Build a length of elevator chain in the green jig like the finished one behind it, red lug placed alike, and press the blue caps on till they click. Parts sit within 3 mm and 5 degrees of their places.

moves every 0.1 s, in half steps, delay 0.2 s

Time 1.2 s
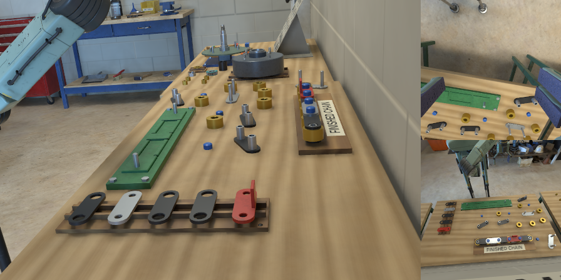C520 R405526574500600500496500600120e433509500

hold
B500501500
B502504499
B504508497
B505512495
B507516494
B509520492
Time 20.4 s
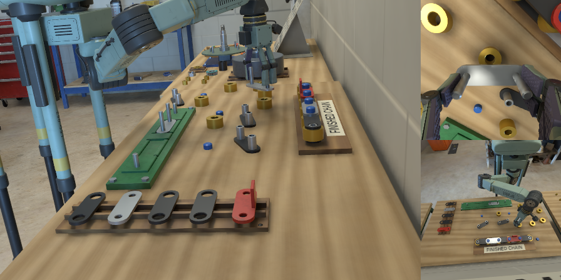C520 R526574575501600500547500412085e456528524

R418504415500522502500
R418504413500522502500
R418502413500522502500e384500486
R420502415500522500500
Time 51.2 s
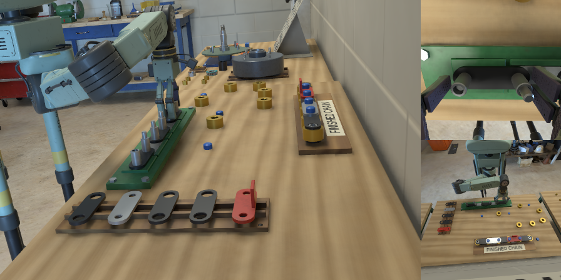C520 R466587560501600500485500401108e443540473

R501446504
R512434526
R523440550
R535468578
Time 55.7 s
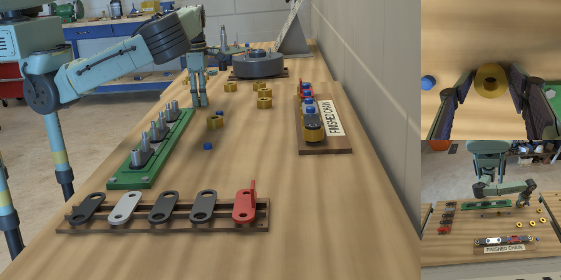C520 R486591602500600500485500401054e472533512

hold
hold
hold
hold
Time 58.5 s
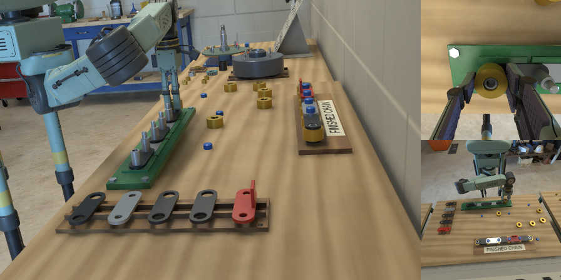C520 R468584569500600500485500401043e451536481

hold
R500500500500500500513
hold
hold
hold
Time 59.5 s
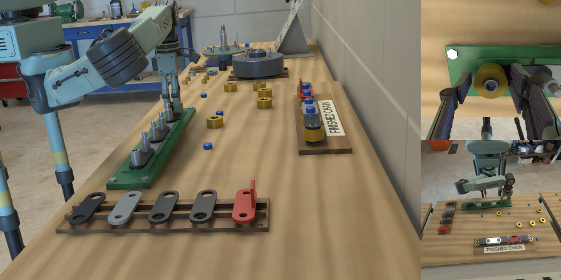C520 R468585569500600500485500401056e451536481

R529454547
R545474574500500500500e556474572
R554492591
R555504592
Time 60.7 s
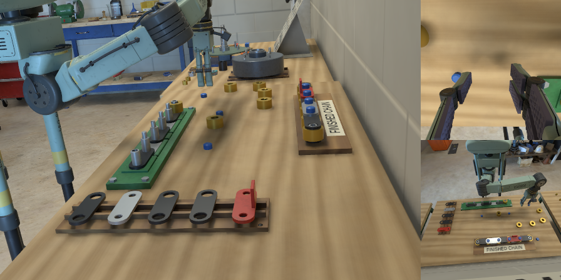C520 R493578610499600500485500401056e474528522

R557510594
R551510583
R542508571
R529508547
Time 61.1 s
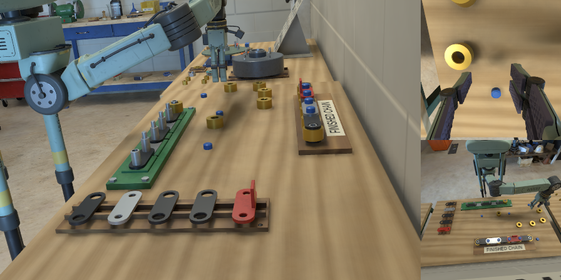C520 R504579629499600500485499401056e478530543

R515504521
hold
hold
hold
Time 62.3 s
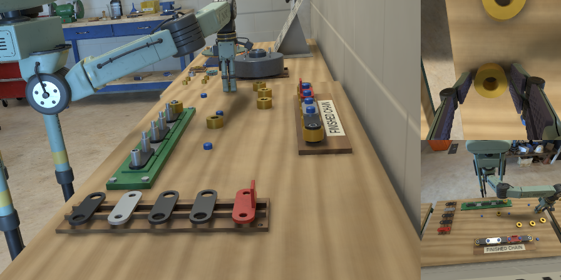C520 R510591639500600500485500401056e480537554

R500500500500500500476
hold
hold
hold
hold
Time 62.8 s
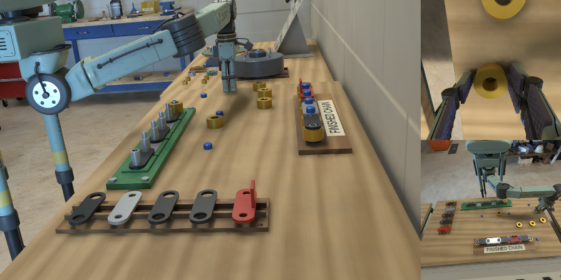C520 R510591639500600500485500401050e480537554

hold
hold
hold
R496490493
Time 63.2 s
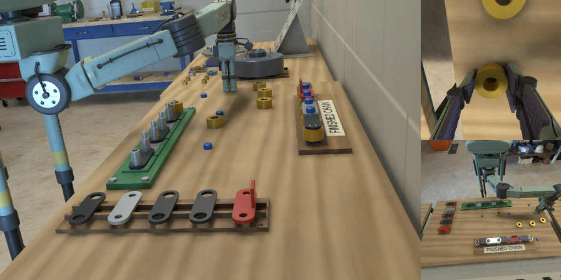C520 R510591639500600500485500401043e480537554

R489472480
R478458456
R464458428
R453464408
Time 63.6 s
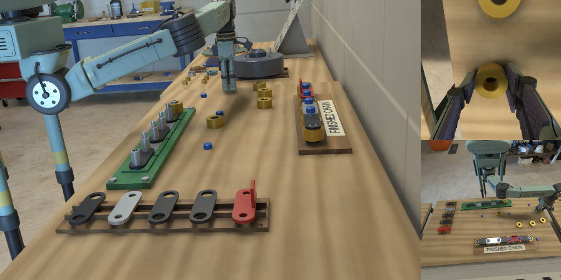C520 R509589637500600500485500401043e480536552

R450472400e485484395
R450476400e480488398
R450480400
R450478400
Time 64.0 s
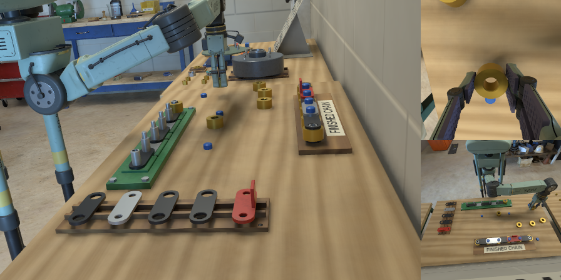C520 R501582621501600501485501401043e477530534

R450478400
R450478400
R450478400
R452478402
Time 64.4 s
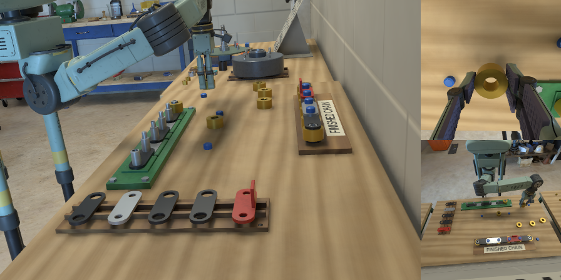C520 R491578601501600501485501401043e471528513

R450478400e442510410
R450478400
R450478400
R450480400
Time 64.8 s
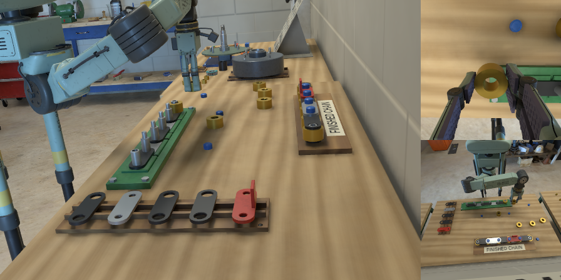C520 R479573578501600501485501401043e456529489

R450480400
R456488409e416516432
R463498426e417500448
R475504450e437496465
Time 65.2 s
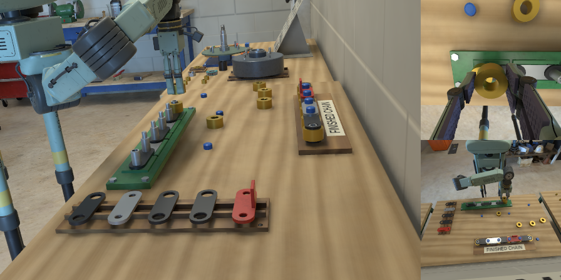C520 R470570561501600501485501401043e444531477

R489500478
hold
R500498500
hold
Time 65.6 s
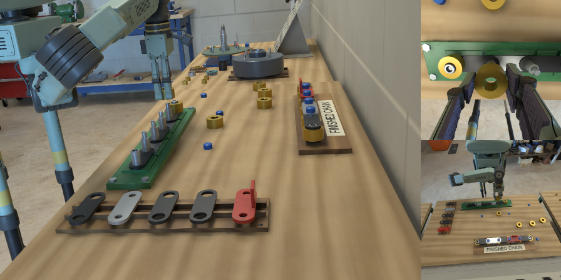C520 R465570550500600500485500401043e432532469

R500510500
R502530500
R502540500
R500534500
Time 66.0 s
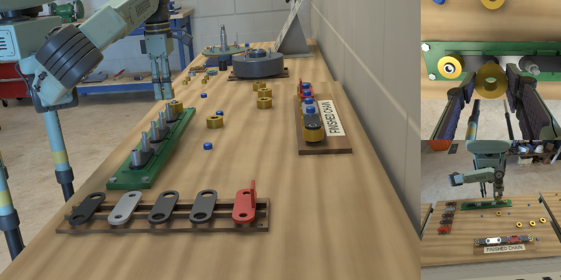C520 R465571550500600500485500401043e431532469

R500528500
R500530500
R500534500
R500532500
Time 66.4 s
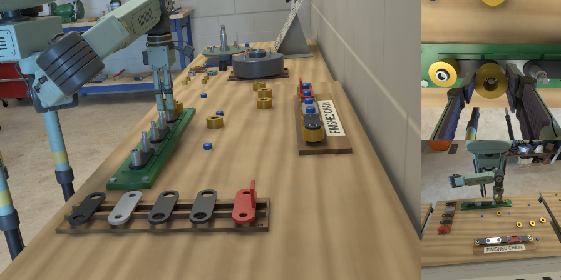C520 R465579550500600500485500401043e432536468

R500524500
hold
hold
R500500500
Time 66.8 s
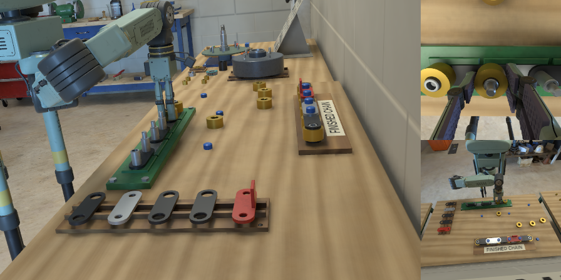C520 R465585550500600500485500401043e432538467

hold
hold
R500502500500500500513
hold
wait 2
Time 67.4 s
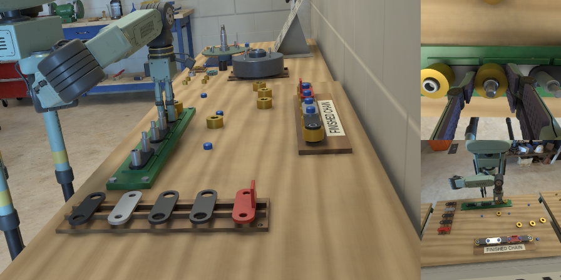C520 R465585550500600500485500401047e432538467

R500494500
R500470500
R503444503
R517434523
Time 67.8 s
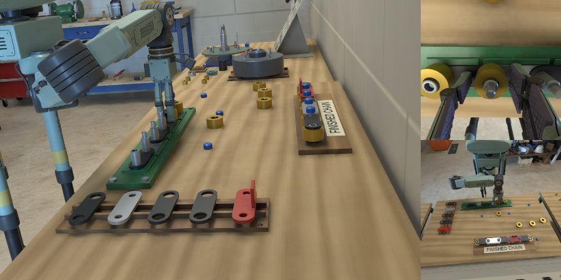C520 R465585550500600500485500401056e432538467

R536442545e551460544
R555468566e572466560
R566492580e583472570
R572506587e582476576
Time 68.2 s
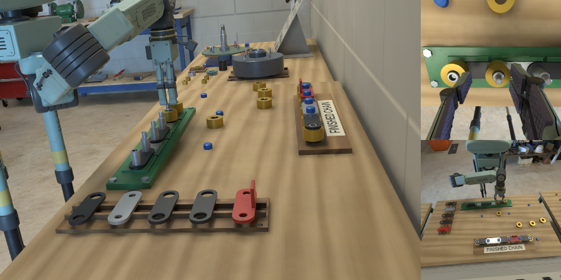C520 R469573554500600500485500401056e436531472

R575512590e579482581
R574512588e571490583
R574512588e567496584
R575512590e564500588
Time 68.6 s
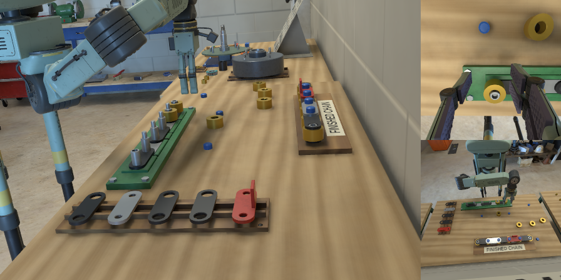C520 R484573573499600500485500401056e456525491

R574514588e558504590
R574514588
R574512588
R575512590
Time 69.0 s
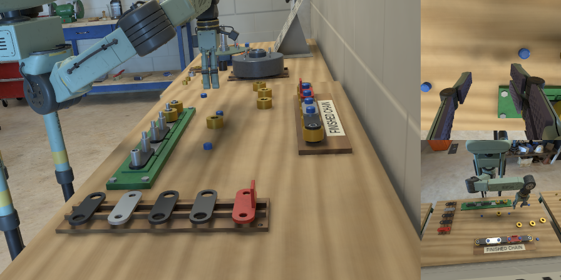C520 R498575589499600500485500401056e466526506

R574512588
R574514588
R574514586
R575514590
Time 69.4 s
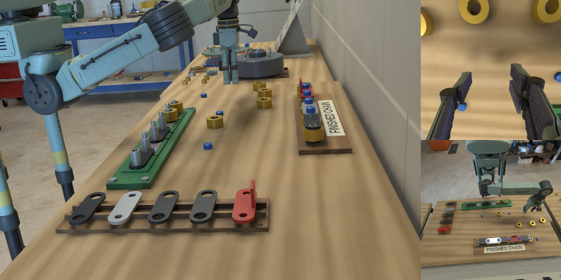C520 R514577609499600500485500401056e476529531

R574514584
R563512574
R549510557
R530506532
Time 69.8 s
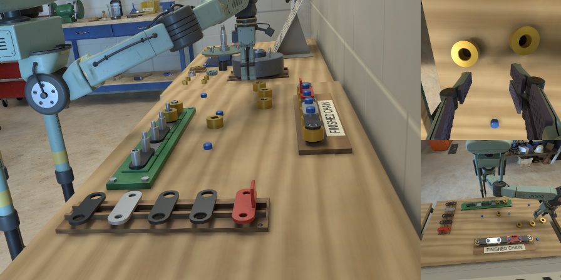C520 R527579625499600500485500401056e479532550

hold
hold
hold
R502526500
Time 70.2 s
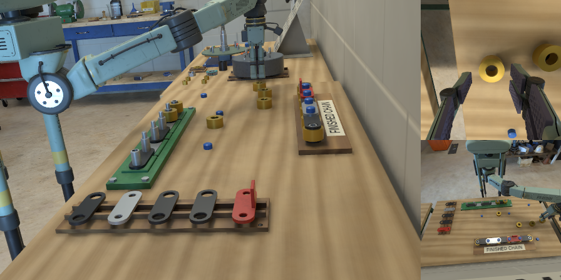C520 R534581633500600500485500401056e478535563

R502550500
R502558498
R502544498
R500522500
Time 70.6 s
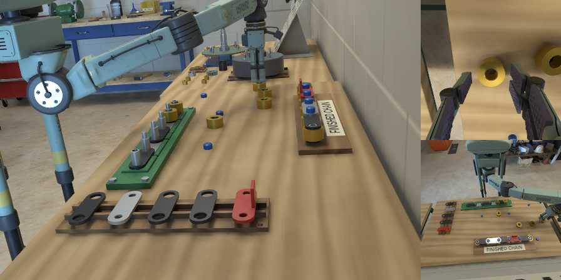C520 R534585633500600500485500401056e479537562

hold
hold
R500500500500500500476
hold
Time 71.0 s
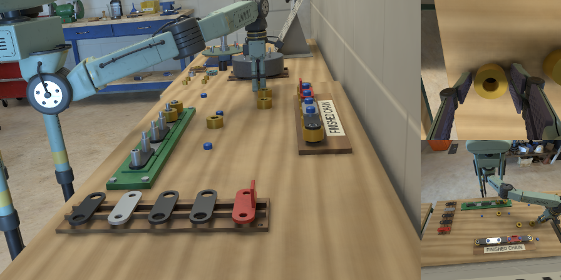C520 R534591632500600500485500401056e480540560

hold
hold
hold
hold
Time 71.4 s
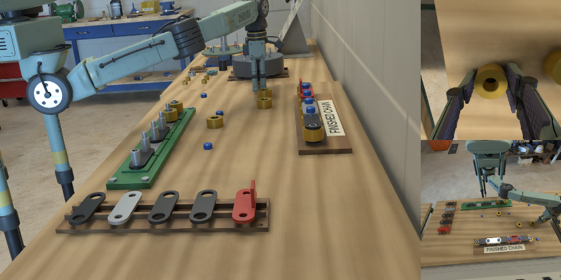C520 R534591632500600500485500401043e480540561

hold
hold
R498496498
R492476490
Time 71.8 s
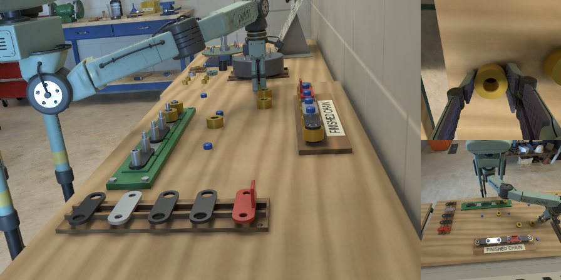C520 R534591632500600500485500401043e480540561

R483454477
R467446450
R447458426
R438470411
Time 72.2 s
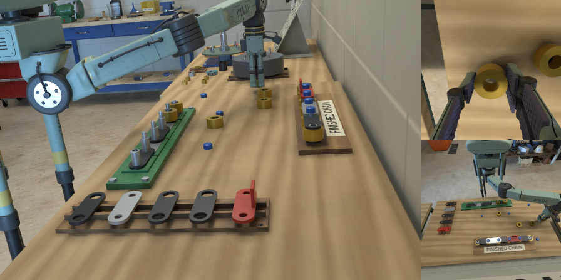C520 R532586629500600500485500401043e480537557

R435478408
R435484406
R435486408e473488393
R435484408
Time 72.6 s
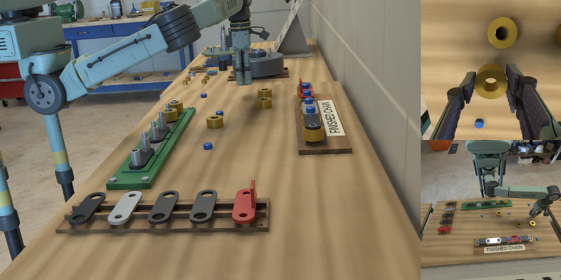C520 R518580609501600500485501401043e476529529

R433484406
R435484408
R433484406
R435484408
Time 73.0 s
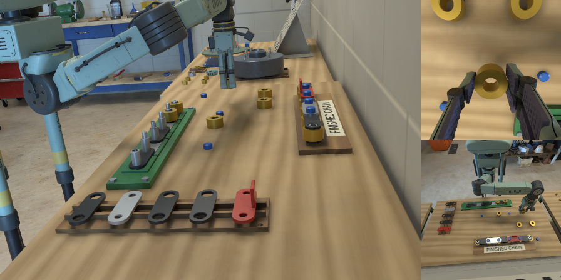C520 R506577593501600500485501401043e471527513

R435484406
R435484406
R435484406e427510418
R435484408e424514422
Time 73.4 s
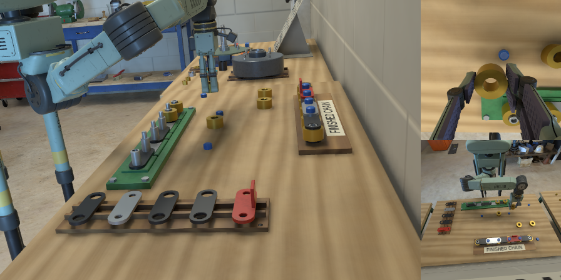C520 R493574574501600500485501401043e458525494

R435484408e418518424
R435482408e413518431
R435484408e408526434
R435486406e401526440
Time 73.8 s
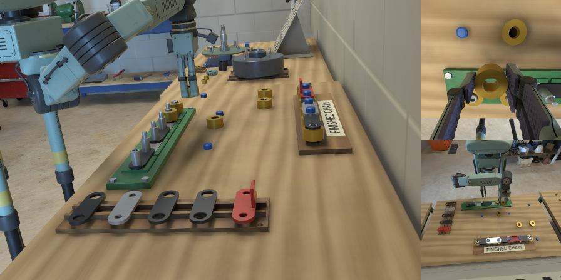C520 R479571555501600500485501401043e442528477

R435488408e382508448
R444496422e392502462
R459504443
R479506470
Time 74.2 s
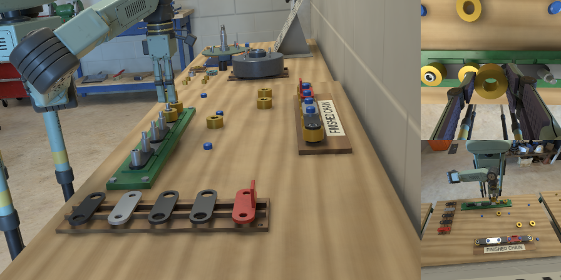C520 R466569537501600500485500401043e421532465

R493502487
hold
hold
R500520500e486490501
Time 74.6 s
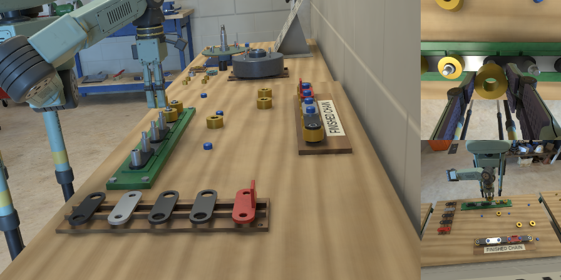C520 R462570531500600500485500401043e411534461

R502540500e478486501
R500540498e480490500
R500528500
R500528500
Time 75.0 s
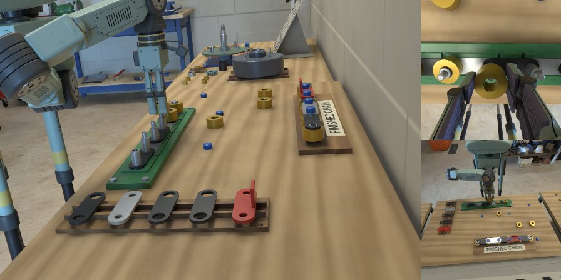C520 R463575531500600500485500401043e409532461

R500532500
R500534500
R500530500
R500518500
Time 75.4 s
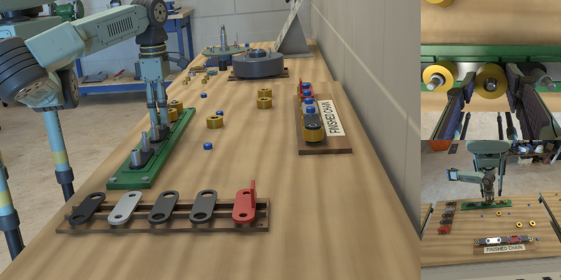C520 R463582531500600500485500401043e407534461

hold
hold
R500502500500500500513
hold
